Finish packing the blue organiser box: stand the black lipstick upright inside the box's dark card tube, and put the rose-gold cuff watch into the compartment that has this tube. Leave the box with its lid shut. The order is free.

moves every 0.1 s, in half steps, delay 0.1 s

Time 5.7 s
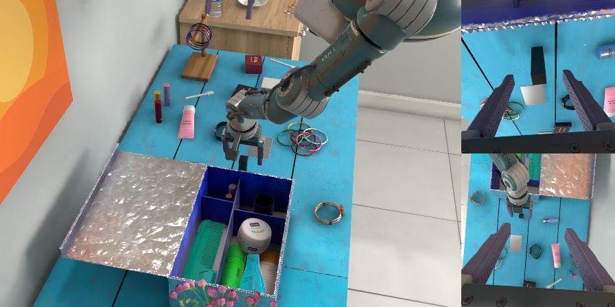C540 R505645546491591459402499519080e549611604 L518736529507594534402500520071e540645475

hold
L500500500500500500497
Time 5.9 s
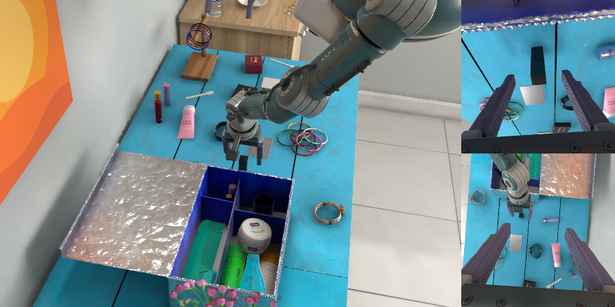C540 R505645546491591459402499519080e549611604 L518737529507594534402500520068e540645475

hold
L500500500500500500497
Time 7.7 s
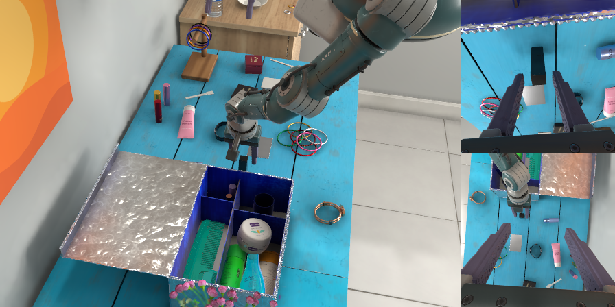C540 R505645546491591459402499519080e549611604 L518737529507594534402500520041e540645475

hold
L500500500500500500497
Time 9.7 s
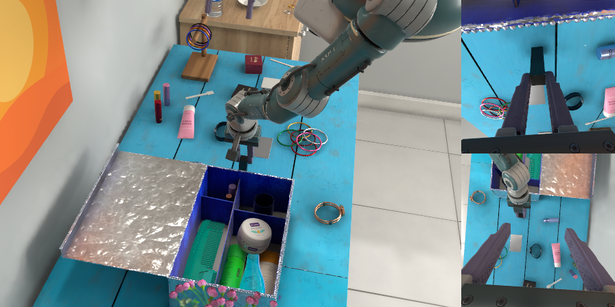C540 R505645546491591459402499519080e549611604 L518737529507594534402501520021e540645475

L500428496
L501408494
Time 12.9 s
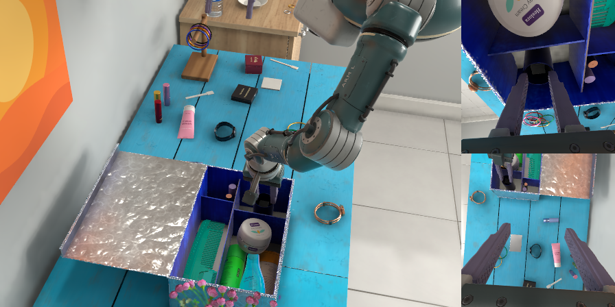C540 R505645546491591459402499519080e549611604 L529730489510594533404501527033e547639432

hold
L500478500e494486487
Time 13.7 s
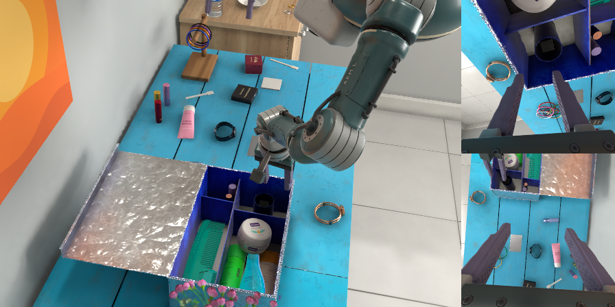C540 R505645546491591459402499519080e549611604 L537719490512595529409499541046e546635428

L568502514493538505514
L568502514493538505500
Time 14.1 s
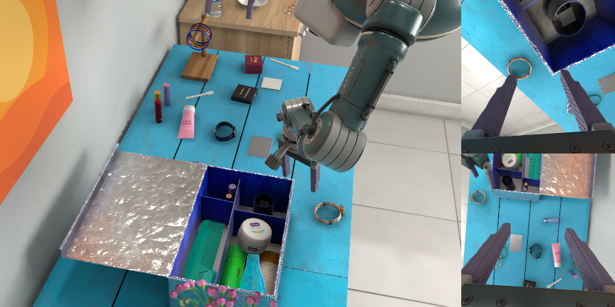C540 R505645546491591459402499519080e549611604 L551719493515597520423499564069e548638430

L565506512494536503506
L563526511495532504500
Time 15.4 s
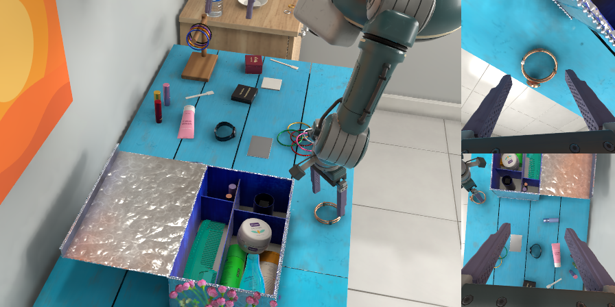C540 R505645546491591459402499519080e549611604 L568740497516598511445500583079e555649445

L506534506
L508546507499500502500
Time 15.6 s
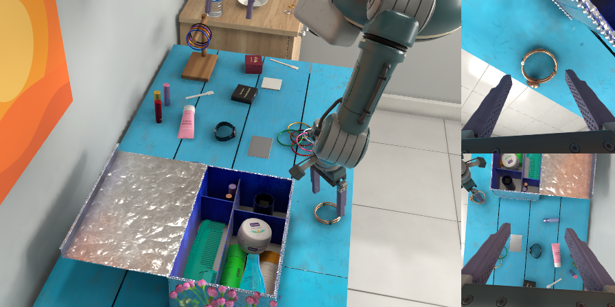C540 R505645546491591459402499519080e549611604 L568741497516598510445500583079e555650446

L506544506499500502500
L507540504
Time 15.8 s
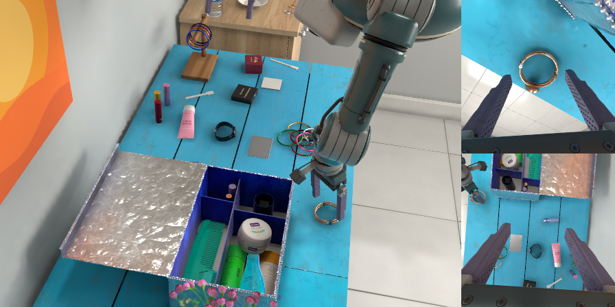C540 R505645546491591460402499519080e549611604 L569745498515598510445500583079e556651449

L505532503
L502518501
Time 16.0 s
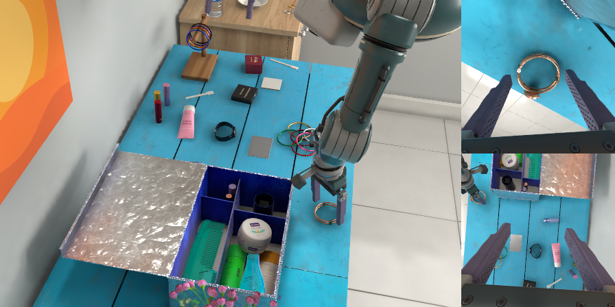C540 R505645546491591460402499519080e549611604 L570749498515598510445500583079e558652452

hold
hold
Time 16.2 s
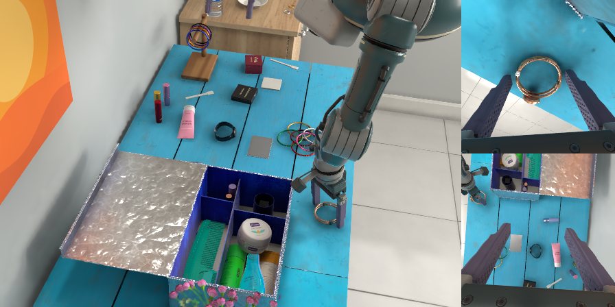C540 R505645546491591460402499519080e549611604 L570752498515598510445500583079e559653454

L501500498500500500497
hold
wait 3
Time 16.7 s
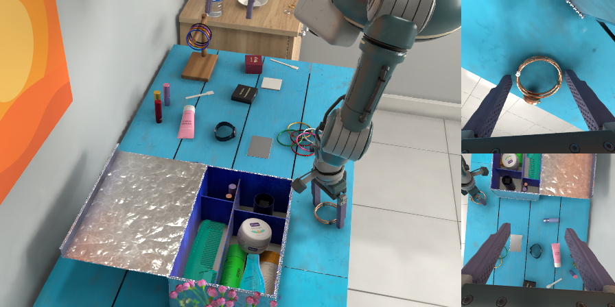C540 R505645546491591459402499519080e549611604 L570752498515598510445500583079e559653454

L500500500500500500497
hold
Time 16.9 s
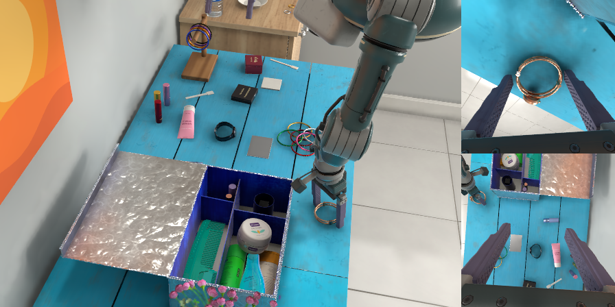C540 R505645546491591459402499519080e549611604 L570752498515598510445500583076e559653454

L499500502500500500497
hold
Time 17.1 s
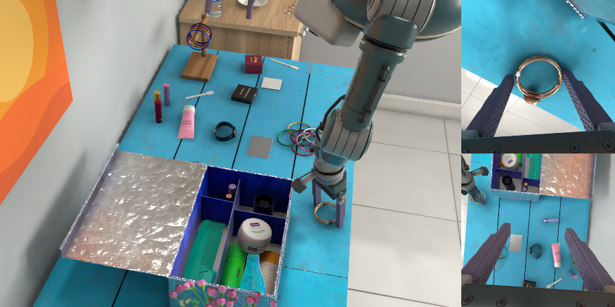C540 R505645546491591459402499519080e549611604 L570752498515598510445500583073e559653454

L500500500500500500497
hold
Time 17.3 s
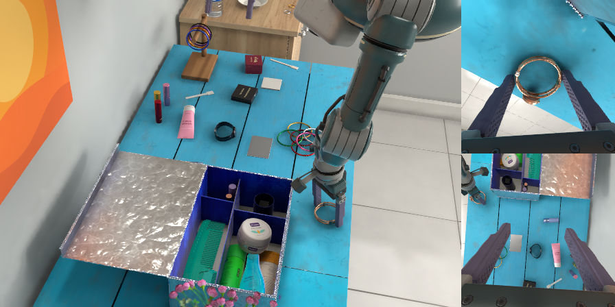C540 R505645546491591459402499519080e549611604 L570752498515598510445500583070e559653454

L500500500500500500497
L500500500
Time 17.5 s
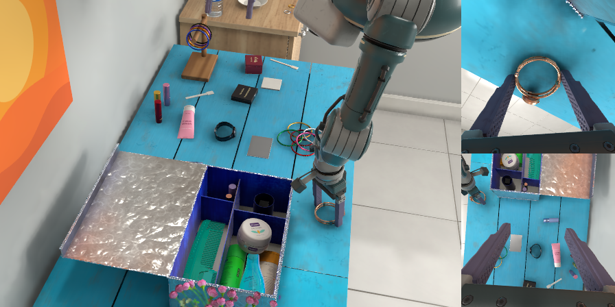C540 R505645546491591459402499519080e549611604 L570752498515598510445500583066e559653454

hold
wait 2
L500476500
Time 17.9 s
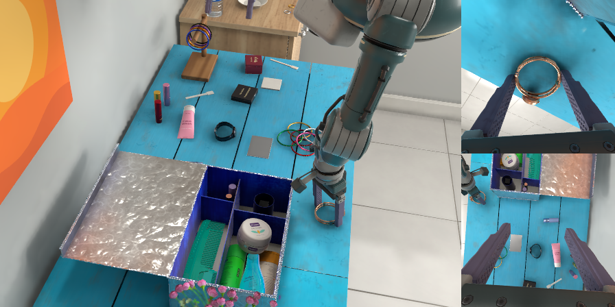C540 R505645546491591459402499519080e549611604 L570752498515598510445500583066e559653454

L500448500
L498414499499496502500
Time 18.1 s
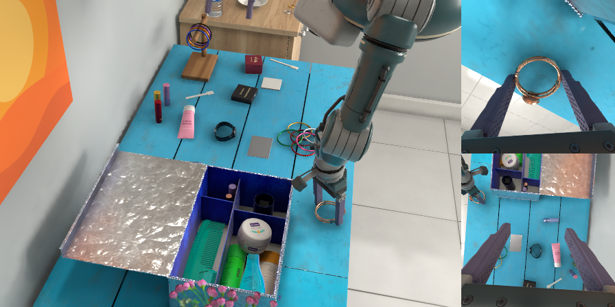C540 R505645546491591459402499519080e549611604 L570749498515598510445500583066e558652453

L500394500499490502500
L500382500496484502500
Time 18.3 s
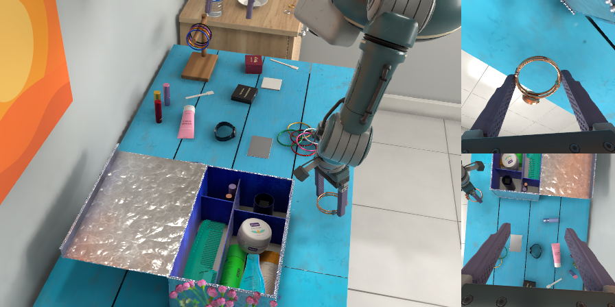C540 R505645546491591459402499519080e549611604 L570740498514599510443500582066e557651448

L493384500495478504500
L463408492495476504500
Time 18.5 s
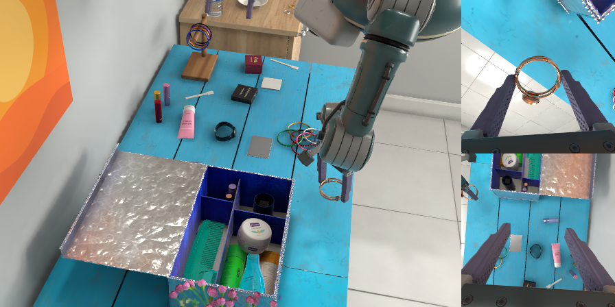C540 R505645546491591459402499519080e549611604 L570728498513599509439500579066e556649442

L428438484496478502500
L398472476496480502500
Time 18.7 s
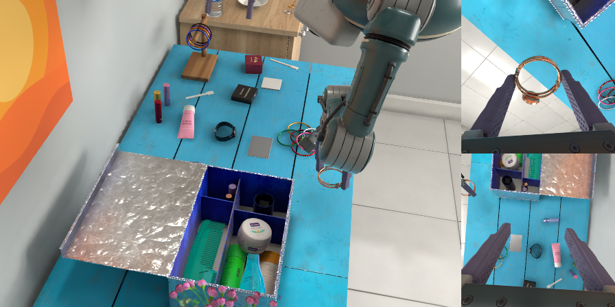C540 R505645546491591459402499519080e549611604 L566719497510599509432500573066e555647439

L388492475496482502500
L383504472498484503500
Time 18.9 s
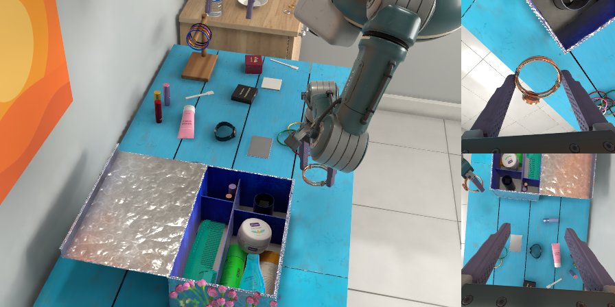C540 R505645546491591459402499519080e549611604 L555717495509599508427501569066e551644436

L383506474498484503500
L396516477498486503500
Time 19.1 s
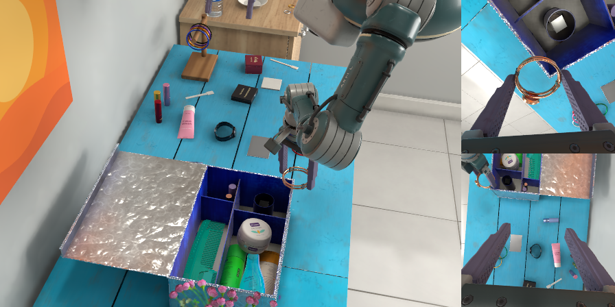C540 R505645546491591459402499519080e549611604 L544718492508599508424501565066e548641435

L414528481498488503500
L451538488
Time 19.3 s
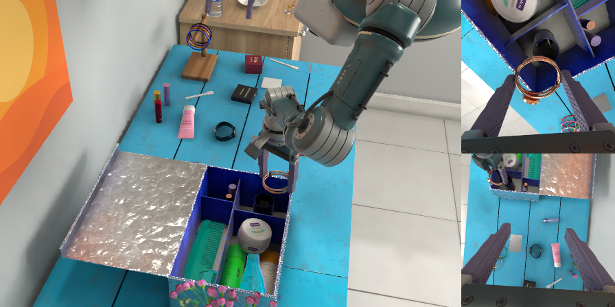C540 R505645546491591459402499519080e549611604 L533720490507599508421500561066e544639435

L480540495499498502500
L500530500
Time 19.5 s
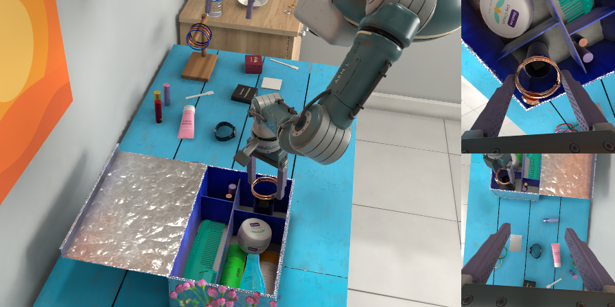C540 R505645546491591459402499519080e549611604 L529723488506600507420500559066e543640437

hold
hold
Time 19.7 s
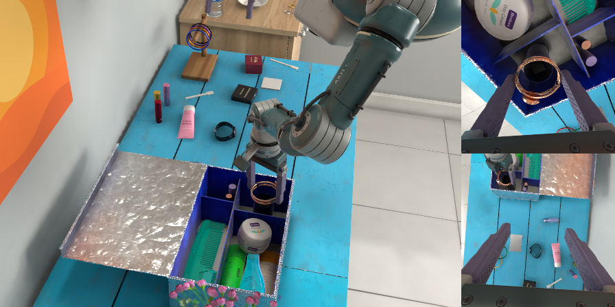C540 R505645546491591460402499519080e549611604 L529726488506600507420500559066e543641438

hold
L500514500
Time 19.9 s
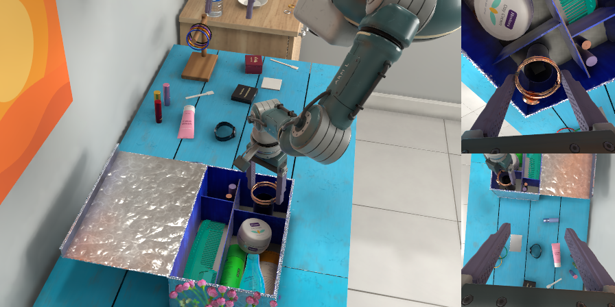C540 R505645546491591459402499519080e549611604 L529726488505600507420500560066e544641438

L500528500
L500538500
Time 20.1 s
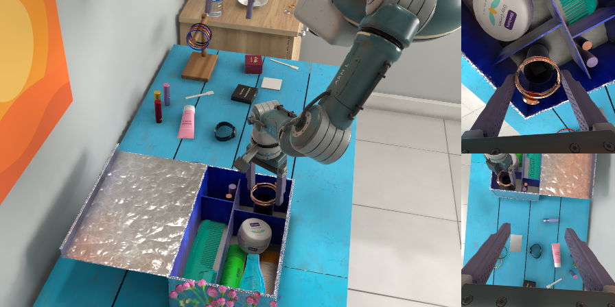C540 R505645546491591459402499519080e549611604 L529728488505600507420500560066e544641438

L500542500
L500552500
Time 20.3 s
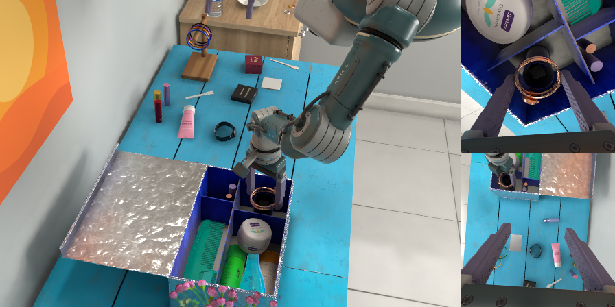C540 R505645546491591459402499519080e549611604 L529732488505600507420500560066e544642440

L502560501
L500566500
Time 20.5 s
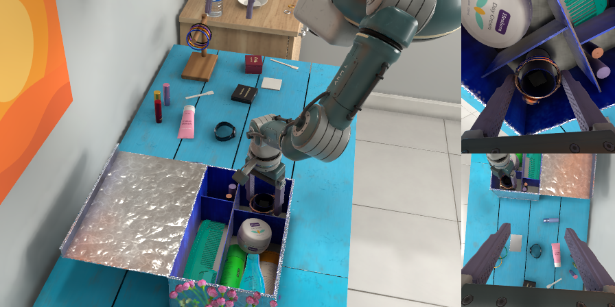C540 R505645546491591460402499519080e549611604 L529737488506600507420500560066e545644443

L500566500
L500552500
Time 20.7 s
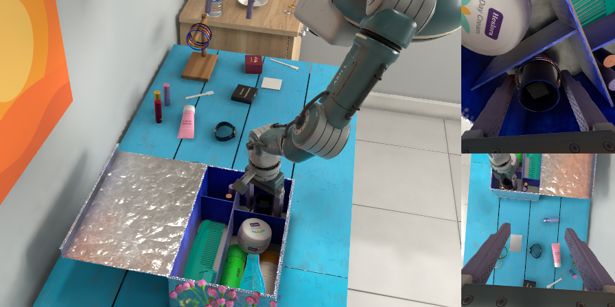C540 R505645546491591460402499519080e549611604 L529744489506600507420500560066e545646447

L501538498500500500506
L498520499
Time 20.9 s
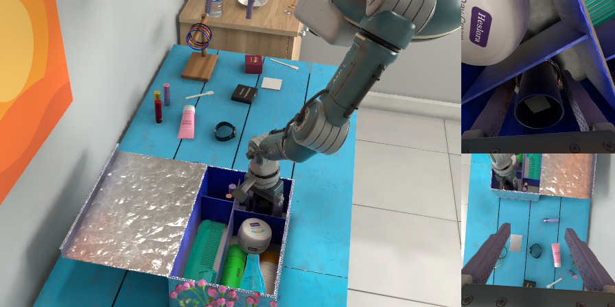C540 R505645546491591460402499519080e549611604 L529749489506600507420500560066e546648452

hold
hold
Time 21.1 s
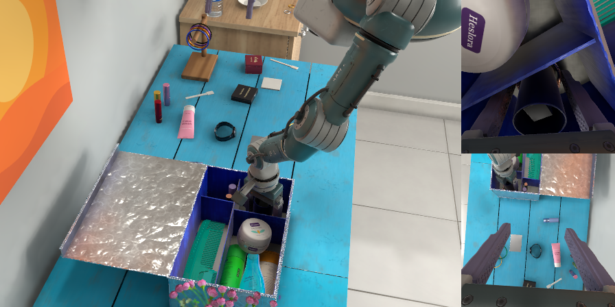C540 R505645546491591460402499519080e549611604 L529751489506600507420500560066e547649455

hold
hold
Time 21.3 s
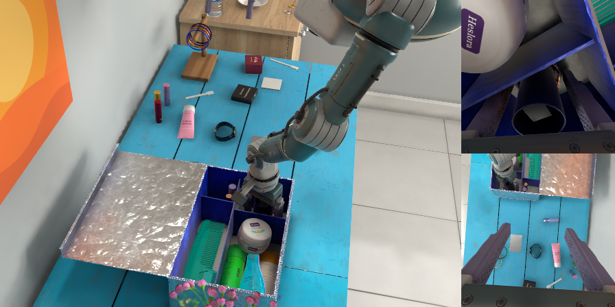C540 R505645546491591459402499519080e549611604 L529751489506600507420500560072e547649455

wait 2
L500476500
L500448500
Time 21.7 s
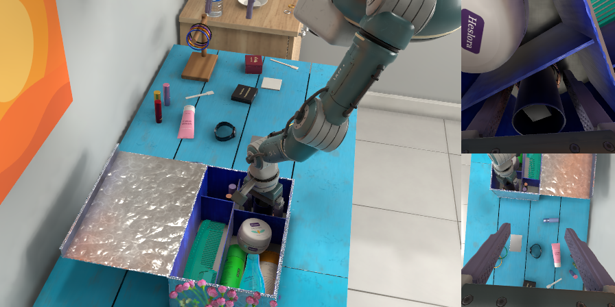C540 R505645546491591459402499519080e549611604 L529751489506600507420500560072e547649455

L499416497
L501396498500500500497
